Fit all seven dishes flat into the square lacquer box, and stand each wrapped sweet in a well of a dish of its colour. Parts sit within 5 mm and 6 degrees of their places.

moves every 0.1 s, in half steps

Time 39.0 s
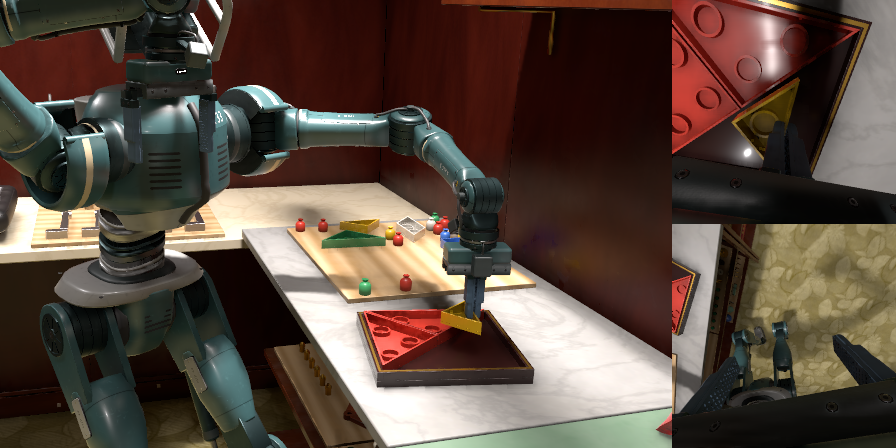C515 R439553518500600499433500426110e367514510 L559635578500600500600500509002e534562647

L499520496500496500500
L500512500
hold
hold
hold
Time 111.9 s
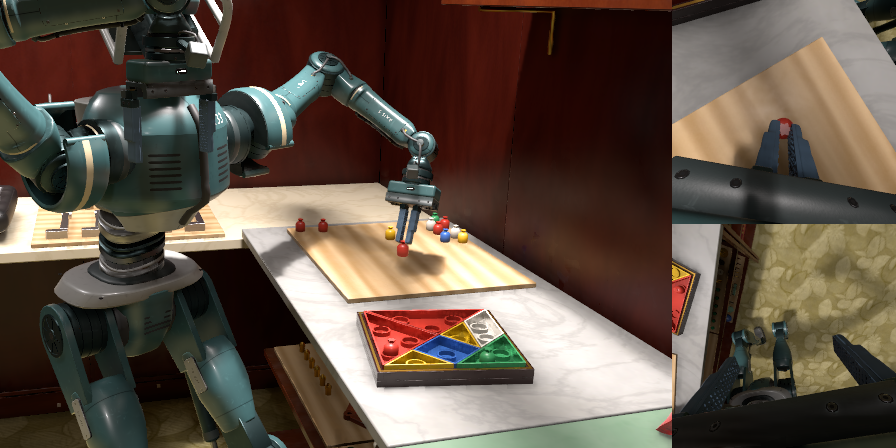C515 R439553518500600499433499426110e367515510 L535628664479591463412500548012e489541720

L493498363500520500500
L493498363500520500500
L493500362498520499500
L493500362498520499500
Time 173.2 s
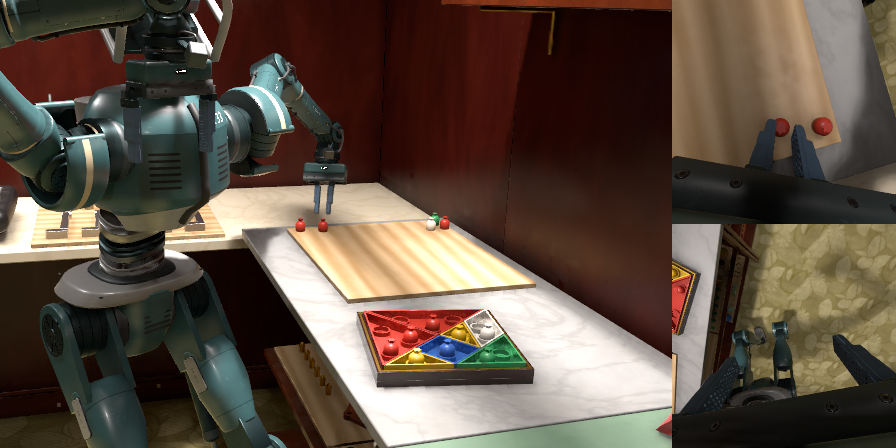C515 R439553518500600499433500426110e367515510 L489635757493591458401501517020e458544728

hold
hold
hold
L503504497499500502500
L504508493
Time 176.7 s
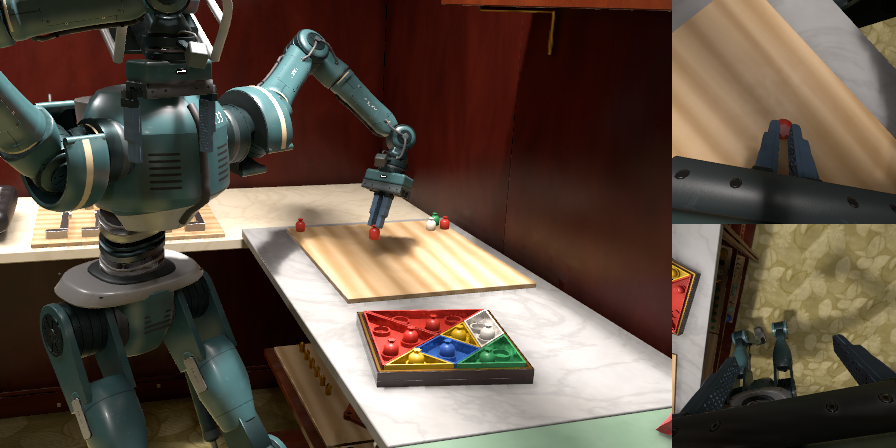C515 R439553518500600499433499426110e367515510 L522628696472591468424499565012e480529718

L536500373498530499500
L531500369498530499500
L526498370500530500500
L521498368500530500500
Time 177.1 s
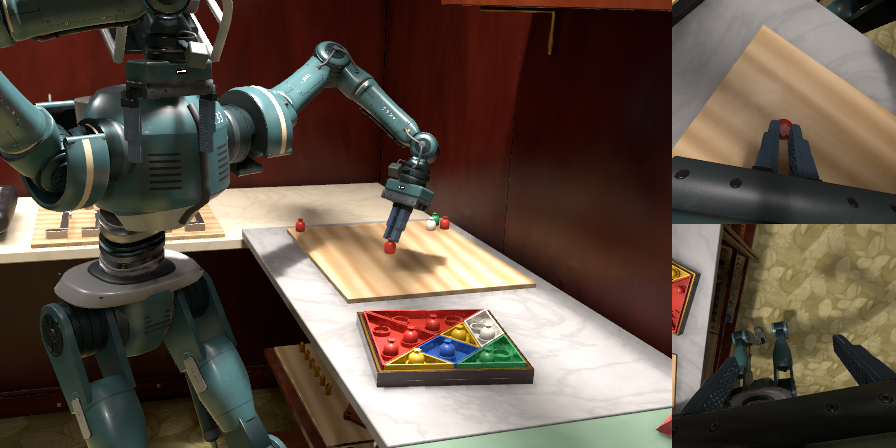C515 R439553518500600499433499426110e367515510 L529628669465591476441499581012e494537715

L517500367498530499500
L511500373498528499500
L507498378498528499500
L502498381498526499500
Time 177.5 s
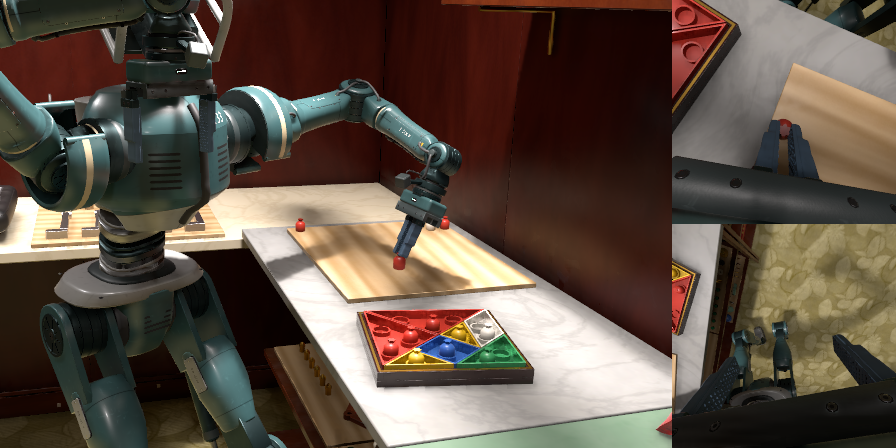C515 R439553518500600499433500426110e367515510 L532628642461590483460499591012e510559710

L499500376498528499500e566662412
L495500370500528500500
L490498367501528498500
L485502380500526500500e543554375
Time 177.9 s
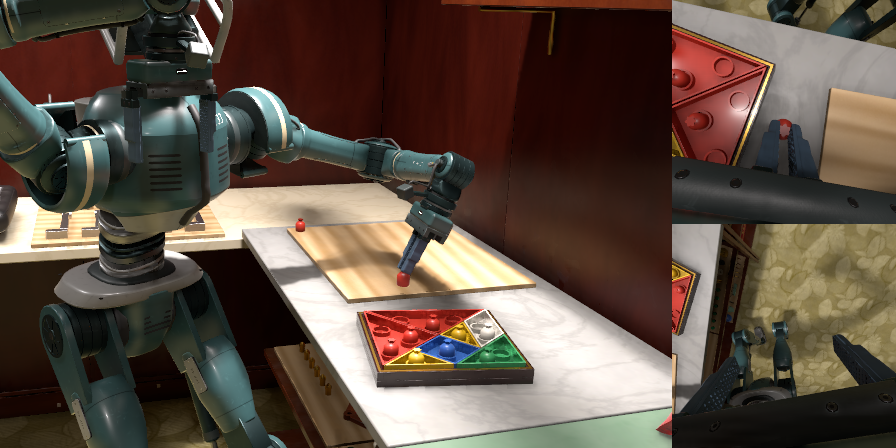C515 R439553518500600499433500426110e367515510 L531628615458591491478500598012e523589687

L487506402500522500500e532522399
L491518434498514499500e520504437
L494532460498508499500e508504467
L497536484498504499500e502504488
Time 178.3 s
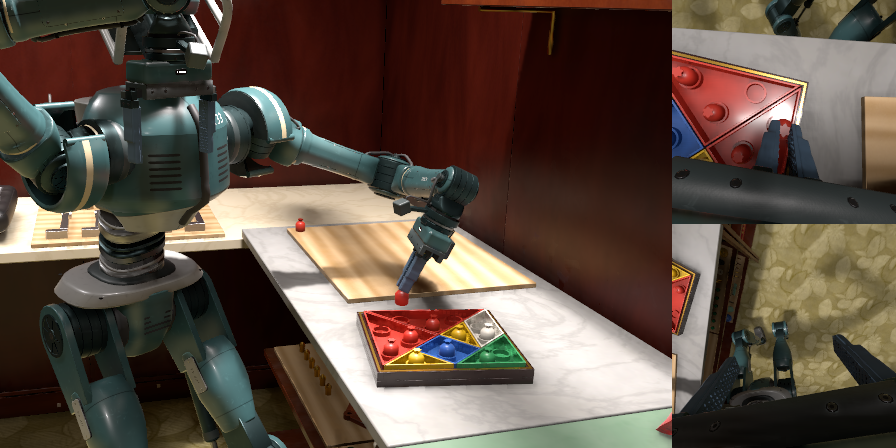C515 R439553518500600499433500426110e367515510 L529631600458591496490499600012e528592671

L497530495
L500520500
hold
hold
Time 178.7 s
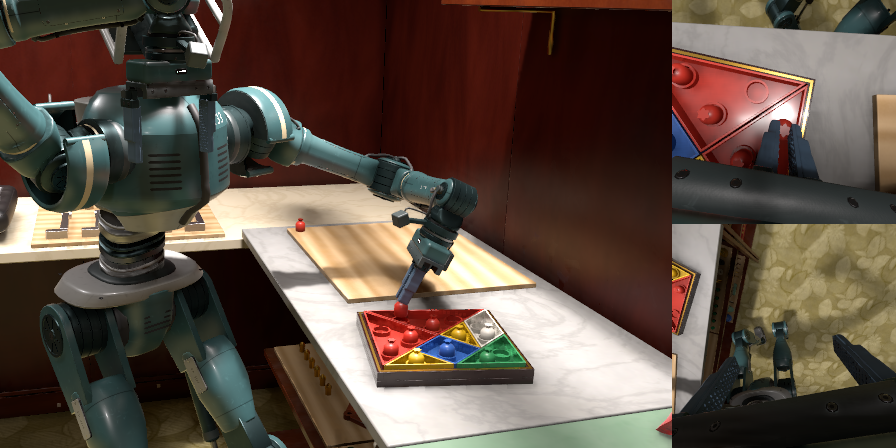C515 R439553518500600499433500426110e367515510 L529636599458591496491500600012e527593671

hold
L500504500
L501508498
L501512498
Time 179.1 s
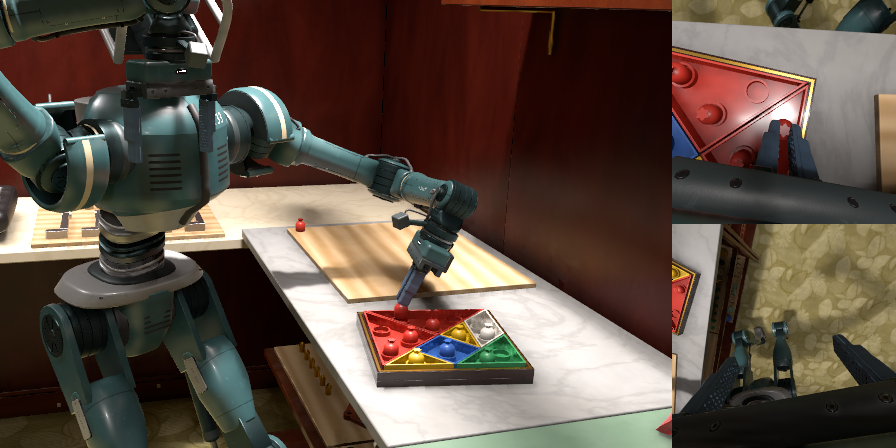C515 R439553518500600499433500426110e367515510 L529637599458591496491500600012e527593671

L500514500
L500514500
L500512500
L500510500
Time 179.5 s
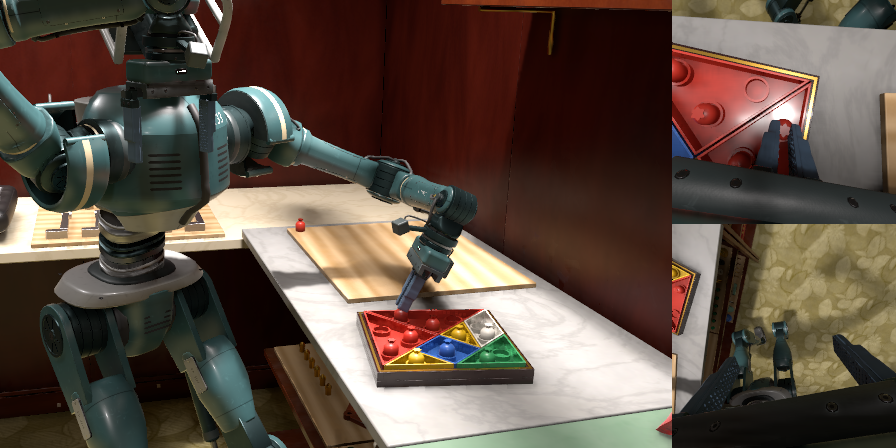C515 R439553518500600499433500426110e367515510 L529640599458591496491500600012e527594671

hold
hold
hold
L500502500500500500510
L500502500500500500508
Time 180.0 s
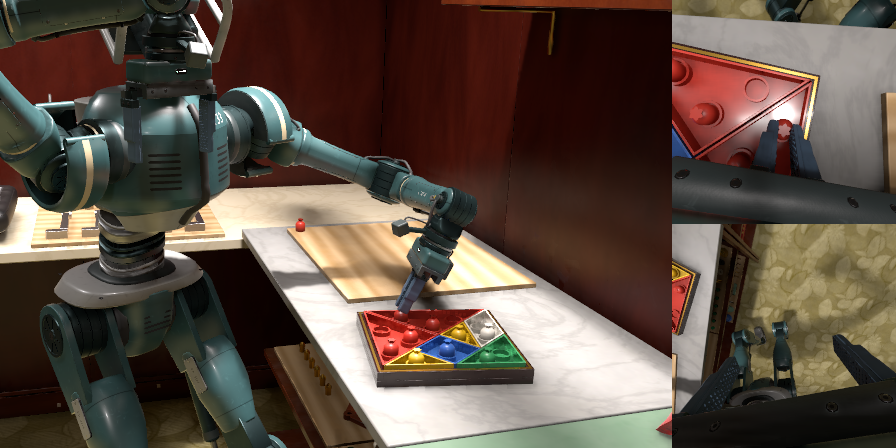C515 R439553518500600499433500426110e367515510 L529640599458591496491500600019e527594671

hold
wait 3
L500488500
L501476503
L504472514500494500500
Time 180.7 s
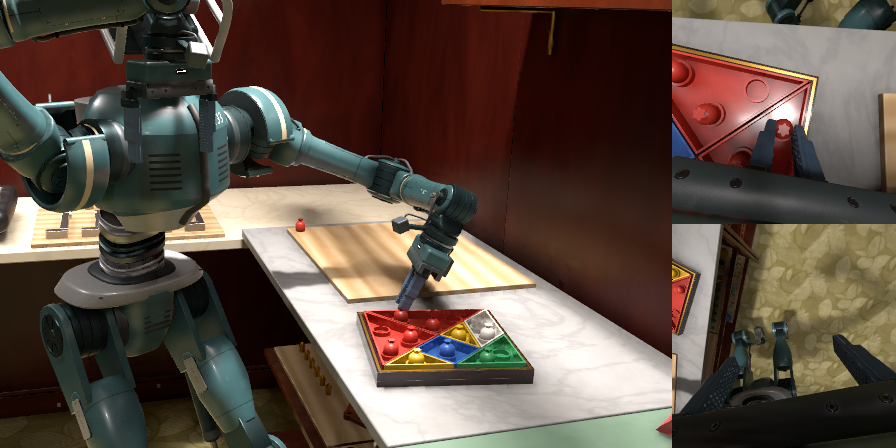C515 R439553518500600499433500426110e367515510 L529638599458591496491500600020e527593671

L506474529501486503500
L511484558501472503500
L517494585499458504500
L524500610496446505500
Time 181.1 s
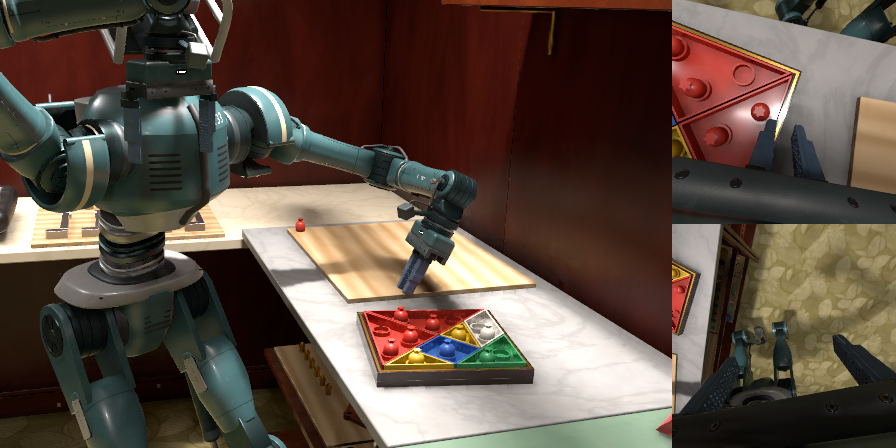C515 R439553518500600499433500426110e367515510 L532634611458590488472500596020e524588686

L527502626496438505500
L529500635498434506500
L530498637498432506500
L532498638497432503500e428352555
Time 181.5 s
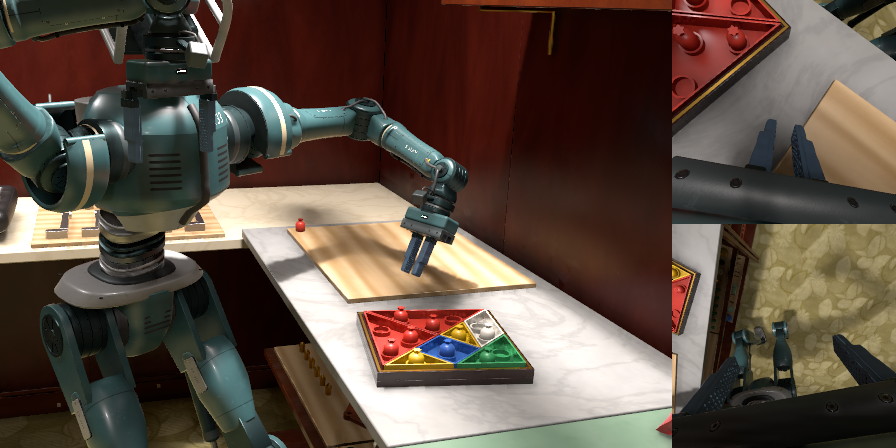C515 R439553518500600499433500426110e367515510 L537634638465588468431499572020e510561710

L533500641495432503500e430382537
L532500638495432503500e435418526
L531500642495430503500e438444523
L530500639496432501500
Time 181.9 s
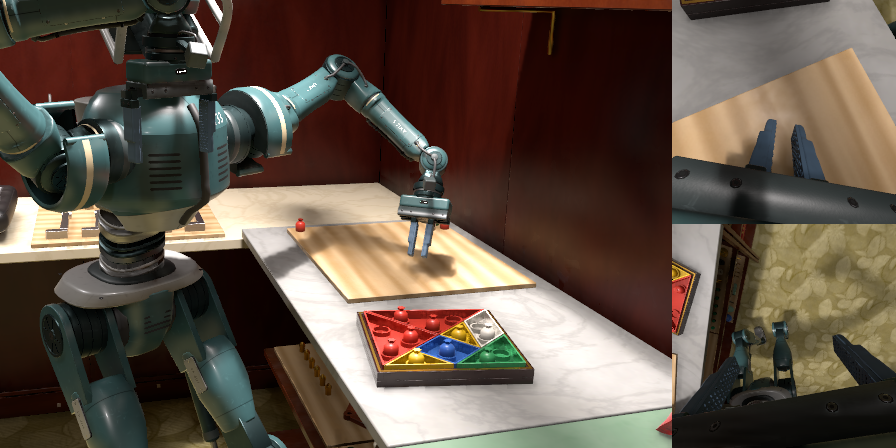C515 R439553518500600499433500426110e367515510 L543634668485586451404500529020e496541716

L530500637496434501500
L530502637496434501500
L530502639494432500500
L528500637494432500500
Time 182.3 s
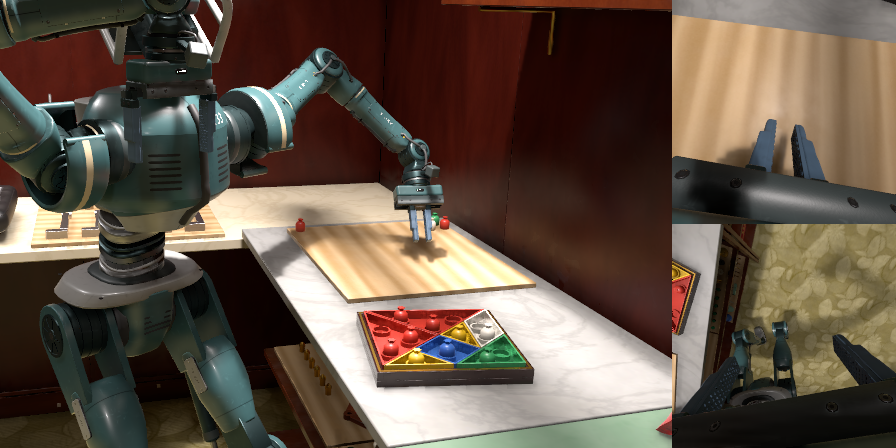C515 R439553518500600499433500426110e367515510 L549634698511584447402500480020e487539720

L528500639496432499500
L530502639496432499500
L530502639497432497500
L529502635497434497500
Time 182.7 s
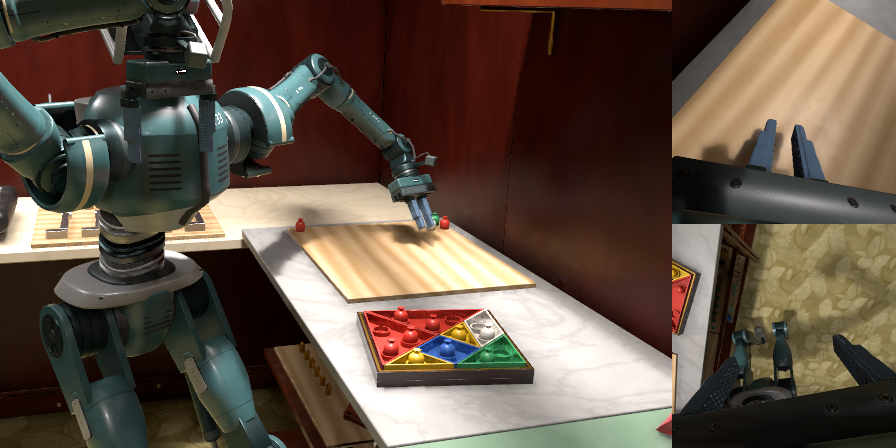C515 R439553518500600499433500426110e367515510 L555634727537582456424500435020e483543723

L528500637497432497500
L529500633497434495500
L527500626499438496500
L523500601499448496500
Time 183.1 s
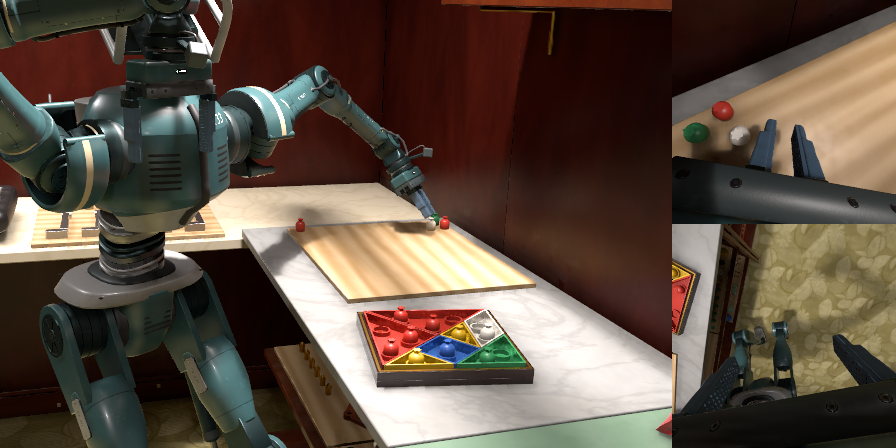C515 R439553518500600499433500426110e367515510 L561634756556580477463500407020e484550724

L518502577499460497500
L512502548501476498500
L507502523501488498500
hold
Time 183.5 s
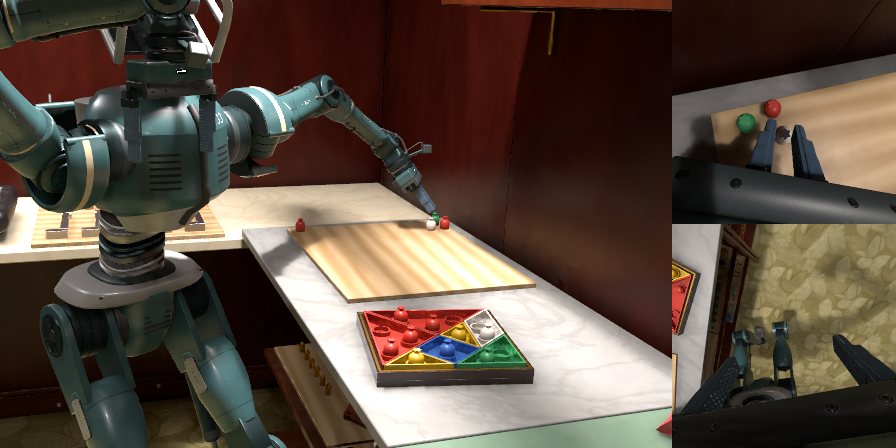C515 R439553518500600499433500426110e367515510 L563634767561579489482500402020e486555724

L502500501
hold
hold
L502502492501500503500
L504506487
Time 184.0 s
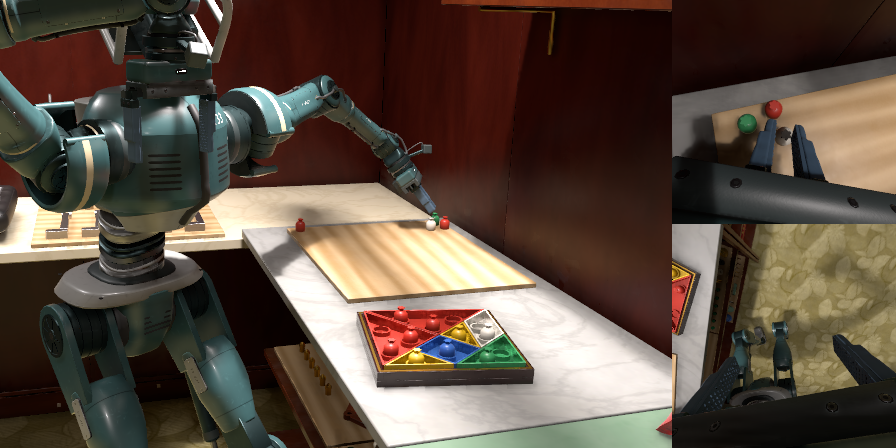C515 R439553518500600499433500426110e367515510 L564634767560579490483500401020e487554724

L504510489
L501516496
L501520498
L500520500
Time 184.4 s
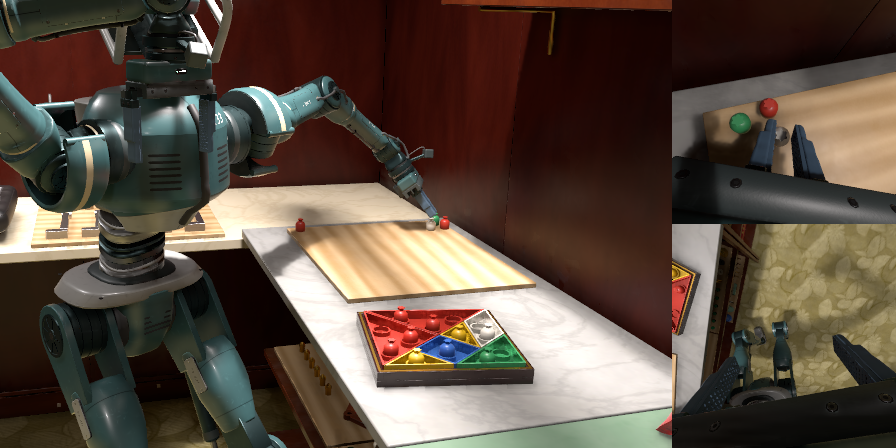C515 R439553518500600499433500426110e367515510 L564637766560579490483500401020e487555724

L499516502
L500510500
L500506500
hold
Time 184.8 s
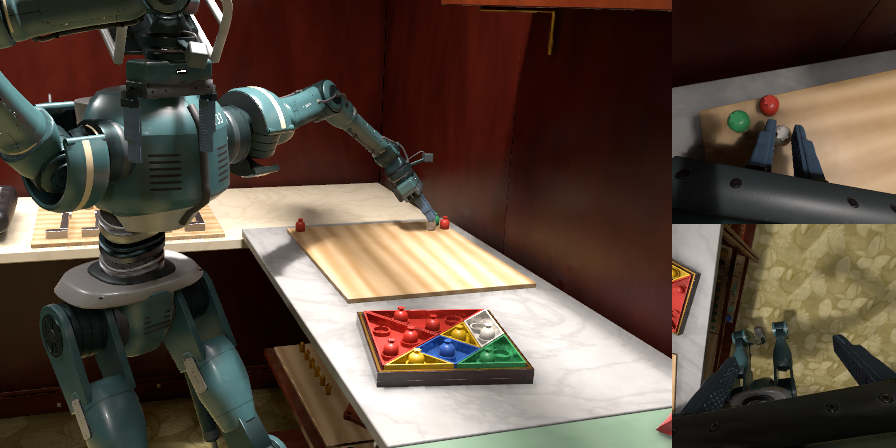C515 R439553518500600499433500426110e367515510 L564640766560579490483500401020e488557724

hold
hold
L500498500
L500496500500500500481
hold
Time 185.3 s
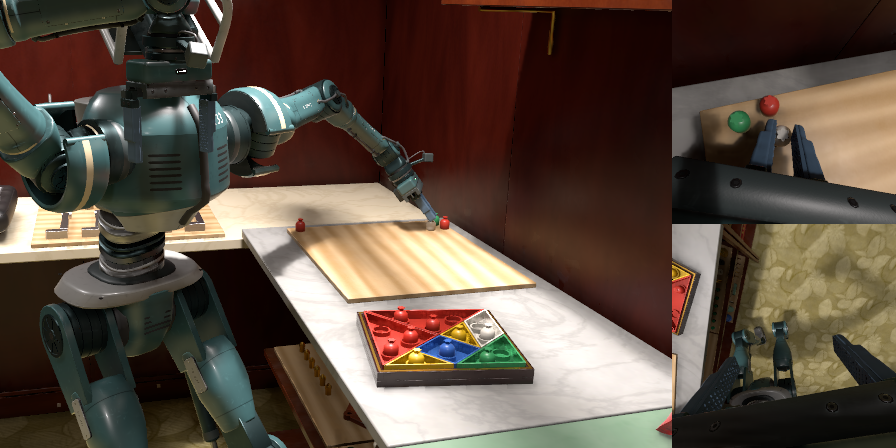C515 R439553518500600499433500426110e367515510 L564639766560579490483500401015e488557724

hold
hold
hold
hold
L500488500
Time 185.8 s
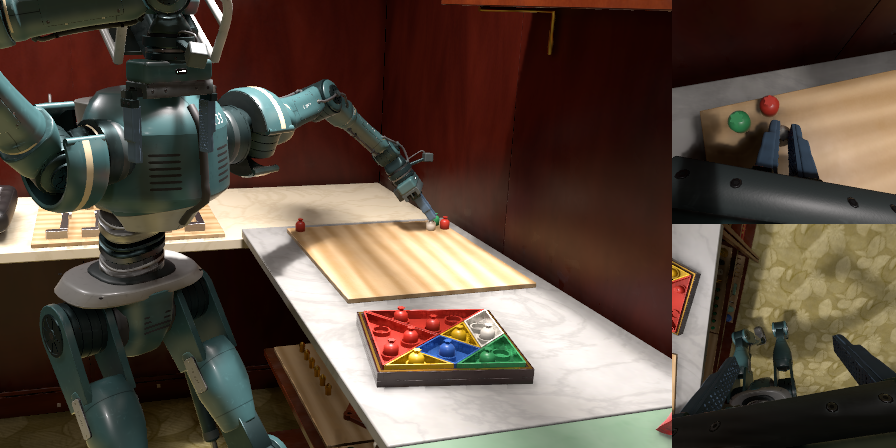C515 R439553518500600499433500426110e367515510 L564639766560579490483500401012e488557724

L500474500
L498456499
L499444497
L498452487500506500500
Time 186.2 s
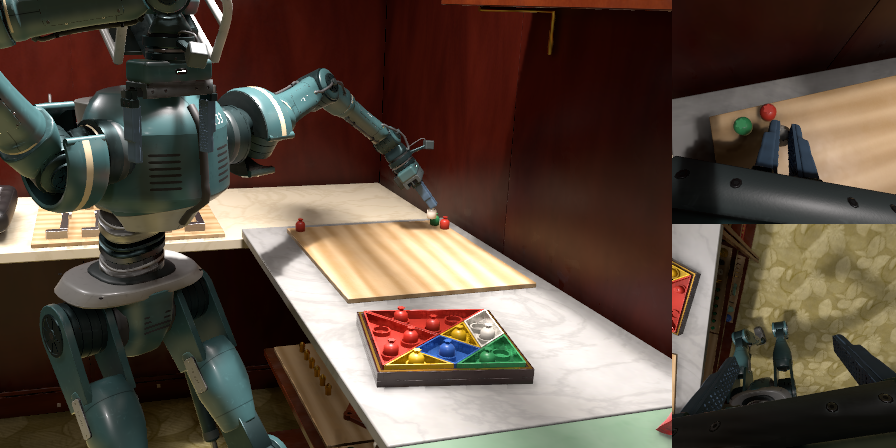C515 R439553518500600499433500426110e367515510 L564630765560579490483501402012e486551724

L499468470500514500500
L500484441498526499500
L500494414498538499500
L500498387500548500500
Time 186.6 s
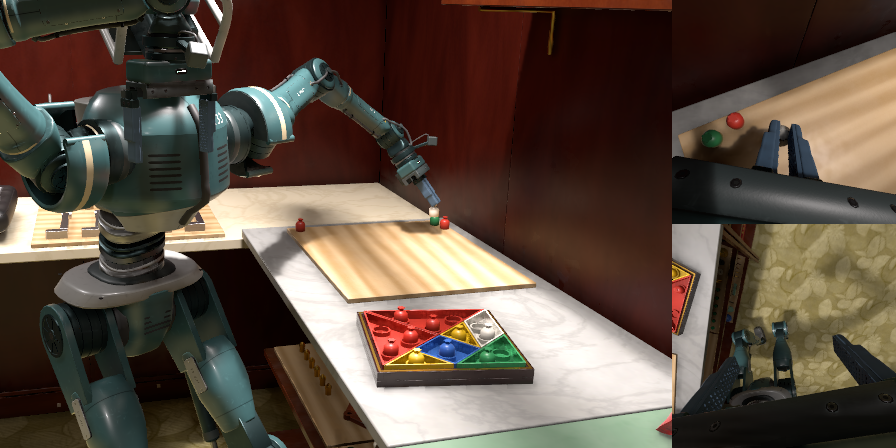C515 R439553518500600499433500426110e367515510 L564627751556579477462500408012e483545724

L500500368500556500500
L500500360500562500500
L500500360500564500500
L500500360498562499500
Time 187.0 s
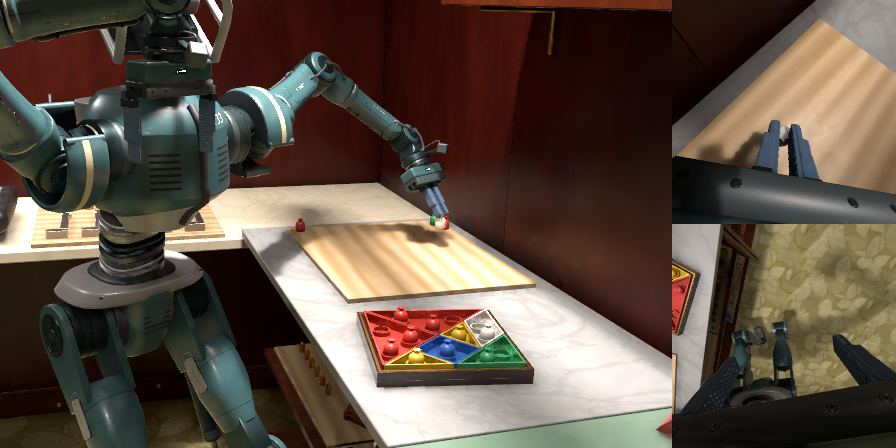C515 R439553518500600499433500426110e367515510 L564627721541579455425501434012e484542722

L499500357498562499500
L498500359500560500500
L499500357500562500500
L501500358500562500500
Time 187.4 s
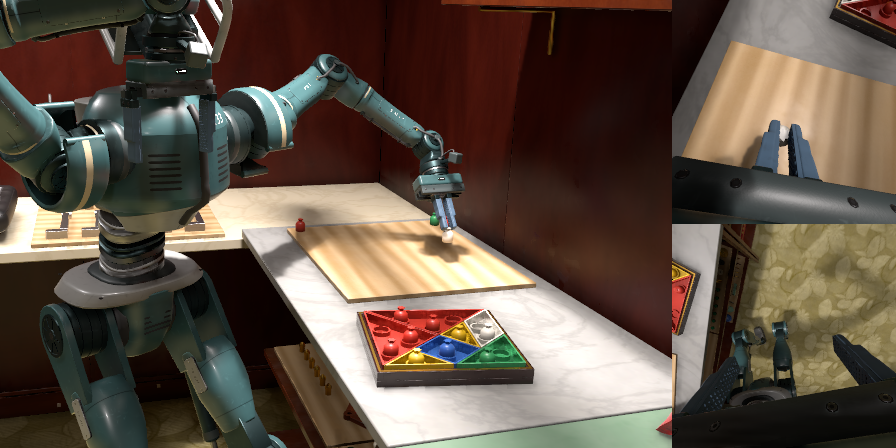C515 R439553518500600499433500426110e367515510 L564627691516579441404500474012e491543720

L500500360500560500500
L498498361498560499500
L498498361498560499500
L498500359500560500500
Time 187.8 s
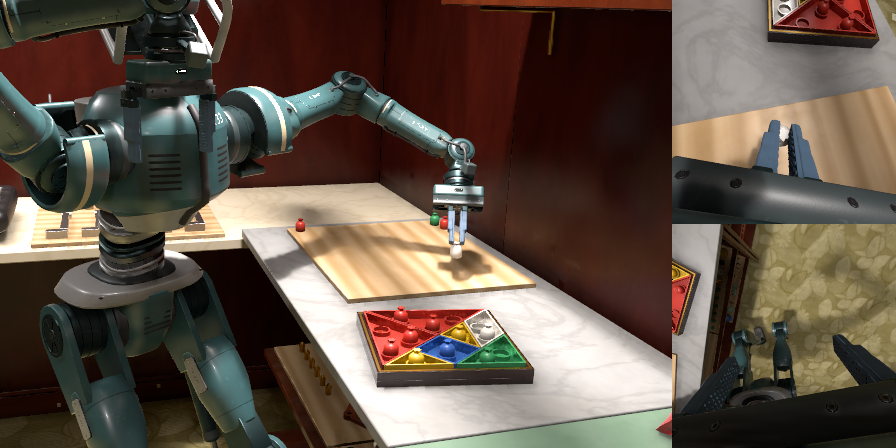C515 R439553518500600499433500426110e367515510 L564627661489579440402500518012e502551715

L500500360500560500500
L500498360500560500500
L500498360498560499500
L499500357498560499500
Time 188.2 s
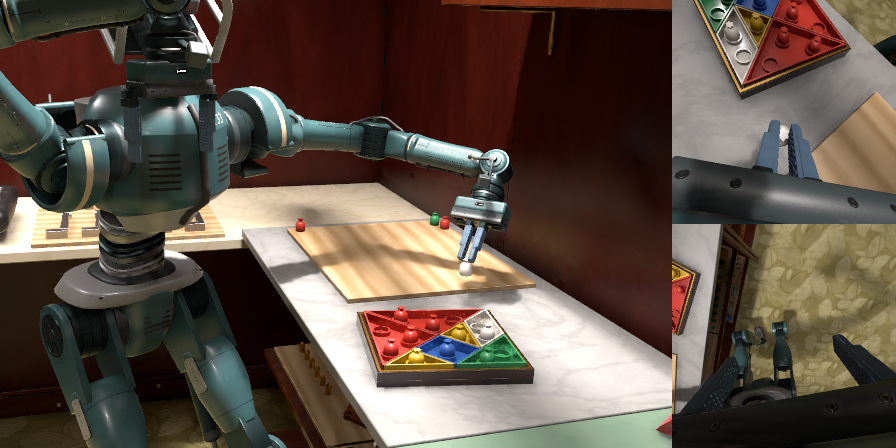C515 R439553518500600499433500426110e367515510 L564627631463578450419500559012e518576700

L498502359501560498500
L498502361501560498500
L498500367501558498500
L498502388501548498500
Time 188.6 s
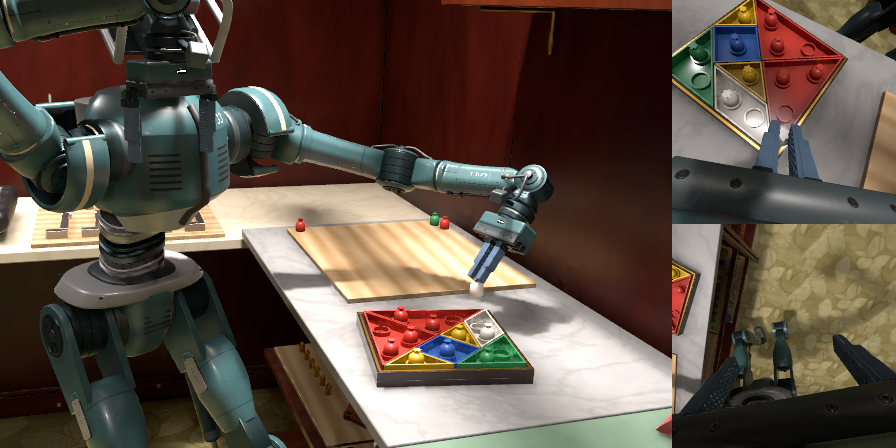C515 R439553518500600499433499426110e367515510 L564627603446578470451500587012e531586665

L498510413501536498500
L498524447501524498500
L499536470501514498500
L501534490
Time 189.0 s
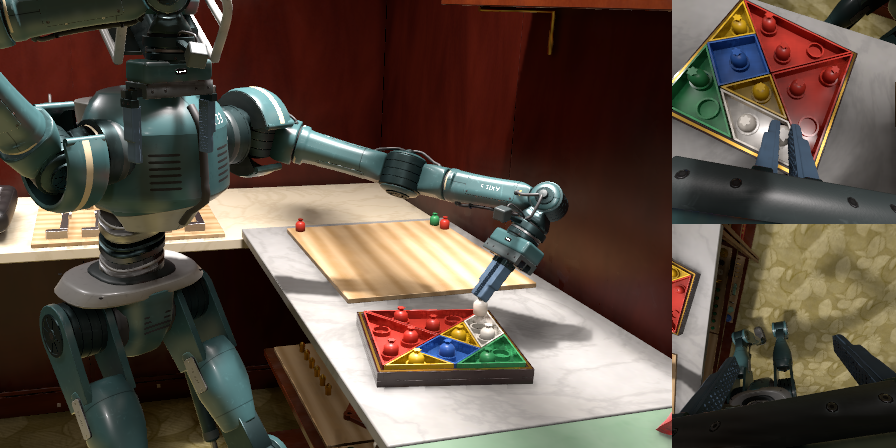C515 R439553518500600499433500426110e367515510 L564632593442579479465500594012e532584643

L501526496
L502514501
hold
hold
L500506500
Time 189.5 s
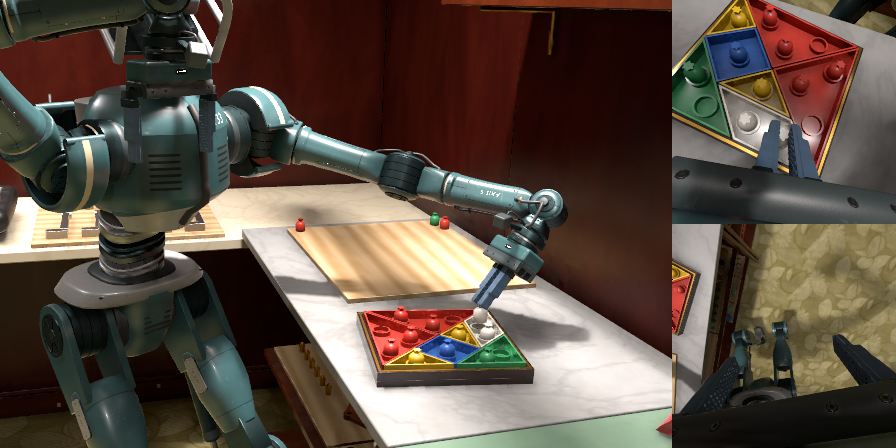C515 R439553518500600499433500426110e367515510 L564635593443579479465500594012e531584642

L500512500
L500516500
L500516500
L500514500
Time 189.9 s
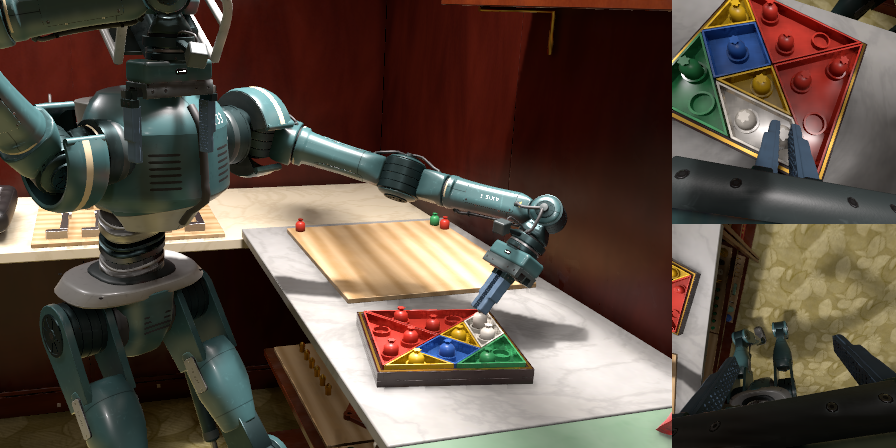C515 R439553518500600499433500426110e367515510 L564637593442579479465500594012e531585641

L500512500
L500508500
L500504500
hold
hold
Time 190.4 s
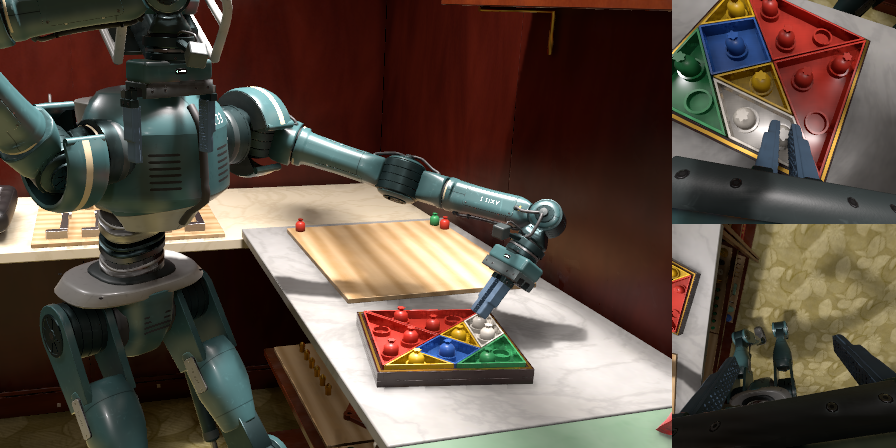C515 R439553518500600499433500426110e367515510 L564639593442579479465500594012e531586640

L500502500500500500510
L500502500500500500508
hold
hold
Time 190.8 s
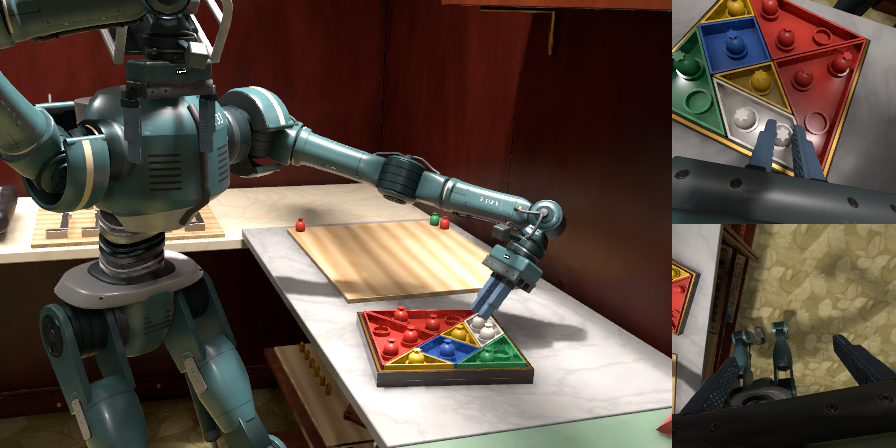C515 R439553518500600499433500426110e367515510 L564639593442579479465500594020e531586640

hold
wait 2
Le504486499
hold
Le506482502
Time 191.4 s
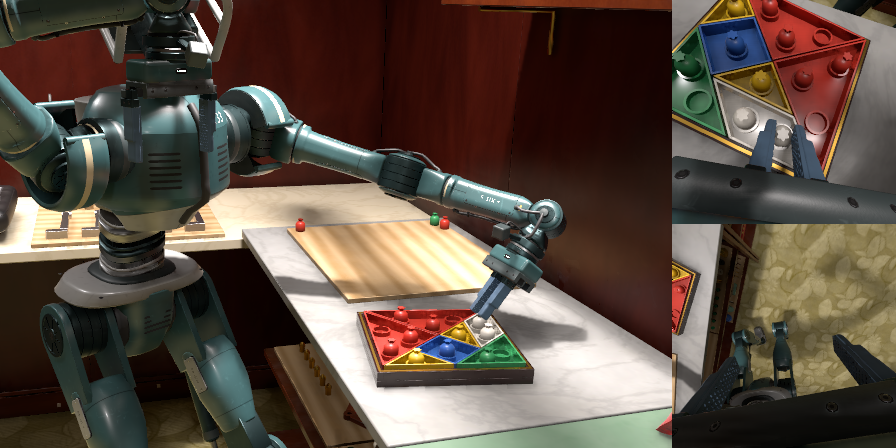C515 R439553518500600499433500426110e367515510 L564639593442579479465500594020e531584640

hold
Le506482502
hold
Le505482497
